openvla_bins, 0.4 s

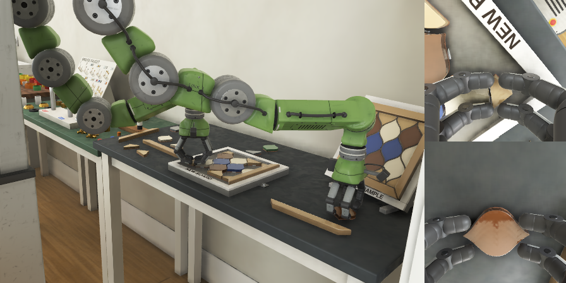R 332 180 1023, -3 96 29, -59 22 -78, 47, tips 18 -31 131, 18 31 131, -18 32 131, -18 -31 131. L -59 69 1284, -3 96 29, -100 -4 1, 4, tips 19 10 130, 18 -9 131, -18 -9 130, -18 10 131. Base. Camera 463, 3 -96 -29

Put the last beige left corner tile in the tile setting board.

128 128 128 128 128 128 75 128 131 128 128 124 128 128 124 128 128 132 128 128 127 127 128 128 128 7 128 132 130 128 121 132 128 122 131 128 137 134 128 128 128
